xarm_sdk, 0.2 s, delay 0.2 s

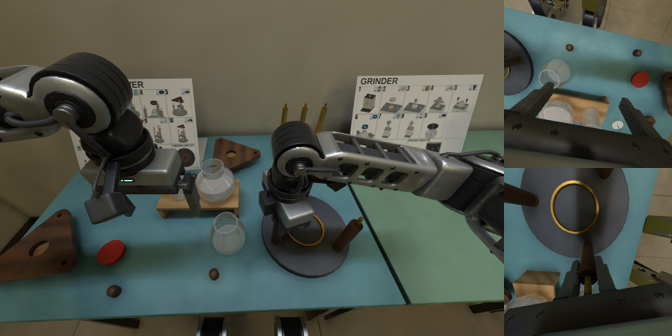R 319 -60 118, 0 0 -100, -95 -32 0, 24. L 301 160 204, 0 0 -100, 0 100 0, 110. Base. Head 0 46. Camera 121 0 495, 69 0 -72, 0 -100 0
right.set_servo_cartesian([318.9, -59.6, 118.2, 180.0, -0.2, -71.5])
right.set_gripper_position(185)
left.set_servo_cartesian([301.3, 160.4, 204.2, -180.0, 0.0, -179.9])
left.set_gripper_position(850)
base.move(0.0, 0.0, 0.0)
head.move(0.0, 46.0)

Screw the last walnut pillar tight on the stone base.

right.set_servo_cartesian([318.9, -59.6, 118.2, 180.0, -0.2, -71.7])
right.set_gripper_position(301)
head.move(0.0, 46.1)
